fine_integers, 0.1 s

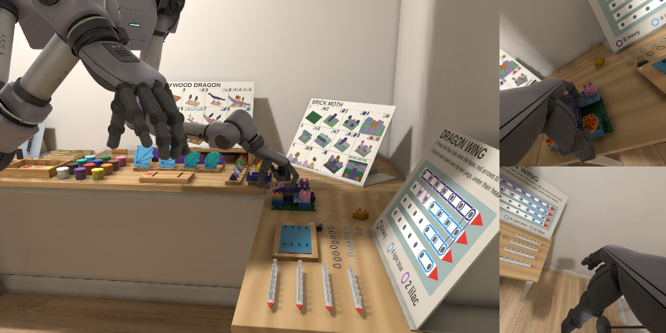R 450 -330 307, 0 0 -100, 100 0 0, 96, tips 15 -12 123, 26 105 124, 5 106 125, -16 106 122, -40 102 103. L 360 309 53, 7 -2 -100, -84 -55 -5, 28, tips 15 -17 108, 24 -75 110, 5 -44 74, -11 -40 66, -27 -38 59. Base. Camera 838 -745 414, -46 85 -25, 88 48 -1
45028,-33005,30749,22179,22198,28,9600,1501,-1208,12305,2592,10547,12442,500,10636,12531,-1610,10622,12173,-3973,10204,10318,36019,30860,5254,-27464,14875,-1175,2760,1518,-1699,10829,2351,-7542,10955,500,-4377,7379,-1128,-3981,6602,-2712,-3796,5926,0,0,0

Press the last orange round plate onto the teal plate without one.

45055,-33017,30753,22176,22195,27,9600,1499,-1201,12307,2591,10539,12445,500,10631,12533,-1610,10615,12175,-3972,10200,10320,37911,31672,5846,-26724,14530,-891,2767,1528,-1789,10824,2373,-7487,10961,500,-4389,7372,-1148,-3981,6588,-2739,-3790,5936,12,9,0
